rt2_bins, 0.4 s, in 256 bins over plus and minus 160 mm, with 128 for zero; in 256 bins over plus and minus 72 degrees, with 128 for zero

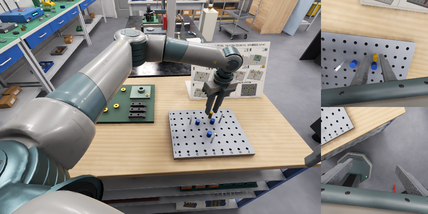R 454 -262 223, 0 0 -100, 0 -100 0, 128. L 657 81 70, 0 0 -100, 75 -66 0, 30. Base. Head 31 45. Camera 126 40 573, 60 36 -71, 51 -86 0

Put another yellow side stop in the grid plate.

0 128 128 128 128 128 128 0 117 192 154 128 128 134 194 128 128 128 128 128
